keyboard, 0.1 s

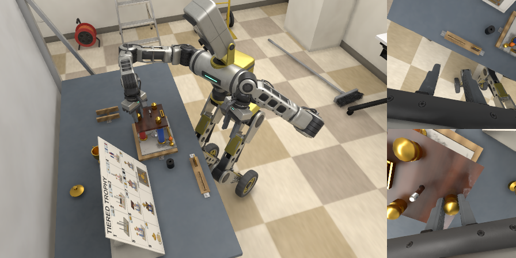R -290 940 962, 0 100 0, -59 0 -81, 25. L 104 813 748, -26 95 -15, -48 0 88, 42. Base. Camera 1106, -3 73 68, 100 4 0

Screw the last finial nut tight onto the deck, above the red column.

R> e12 x25
